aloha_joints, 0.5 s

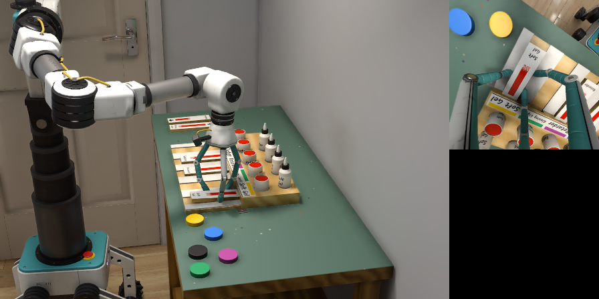R joints 72 70 -75 105 84 -91 -60, 520 -442 28, -7 -1 -100, -8 100 0, 49, tips 0 -36 200, 26 14 199, -23 15 199. Torso joints 326. Base. Camera 410 -1889 842, 8 90 -43, 100 -9 -1
[1.261, 1.227, -1.308, 1.838, 1.460, -1.584, -1.053, 0.28, 0.000, -0.036, 0.200, 0.026, 0.014, 0.199, -0.023, 0.015, 0.199, 0.326, 0.000, 0.000, 0.000]

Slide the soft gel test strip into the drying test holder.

[1.291, 1.220, -1.283, 1.906, 1.481, -1.634, -0.982, 0.43, 0.000, -0.046, 0.200, 0.038, 0.021, 0.200, -0.038, 0.021, 0.200, 0.326, 0.000, 0.000, 0.000]
